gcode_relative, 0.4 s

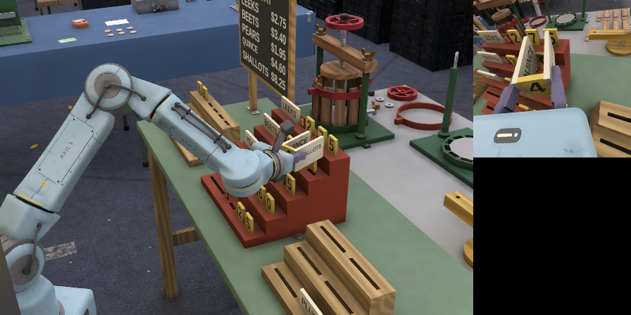R 399 -569 239, 80 -58 -18, -59 -81 0, 48. Base. Camera -798 -641 893, 86 16 -48, 17 -99 -3

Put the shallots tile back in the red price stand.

G91 G1 X1.4 Y-1.8 Z-10.2 A0.3 B0.2 C0.8 S8.3
